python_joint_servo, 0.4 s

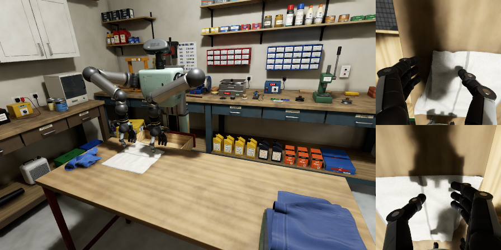R joints 109 17 -119 114 -62 8 3, 442 -60 893, -1 1 -100, -100 -2 1, 51, tips 0 -35 145, 23 33 147, 0 33 146, -23 33 147. L joints 108 35 -120 126 -66 2 -3, 412 157 887, 0 0 -100, 100 0 0, 82, tips 0 51 145, 23 -45 146, 0 -48 146, -23 -44 147. Torso joints 717. Base. Camera 1318 817 1463, -83 -41 -37, -42 91 -5
right.servo_j([1.905, 0.304, -2.070, 1.987, -1.080, 0.141, 0.048])
right.gripper.move(0.051)
right.move_thumb(0.000, -0.035, 0.145)
right.move_index(0.023, 0.033, 0.147)
right.move_middle(0.000, 0.033, 0.146)
right.move_ring(-0.023, 0.033, 0.147)
left.servo_j([1.889, 0.610, -2.087, 2.193, -1.151, 0.028, -0.054])
left.gripper.move(0.082)
left.move_thumb(0.000, 0.051, 0.145)
left.move_index(0.023, -0.045, 0.146)
left.move_middle(0.000, -0.048, 0.146)
left.move_ring(-0.023, -0.044, 0.147)
torso.move(0.717)
base.move(0.000, 0.000, 0.000)

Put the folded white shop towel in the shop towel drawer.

right.servo_j([1.895, 0.288, -2.086, 1.853, -1.080, 0.188, -0.057])
right.move_index(0.023, 0.034, 0.147)
right.move_middle(0.000, 0.034, 0.146)
right.move_ring(-0.023, 0.034, 0.147)
left.servo_j([1.896, 0.579, -2.071, 2.041, -1.165, 0.105, -0.160])
left.gripper.move(0.060)
left.move_thumb(0.000, 0.039, 0.145)
left.move_index(0.023, -0.034, 0.146)
left.move_middle(0.000, -0.037, 0.146)
left.move_ring(-0.023, -0.034, 0.147)
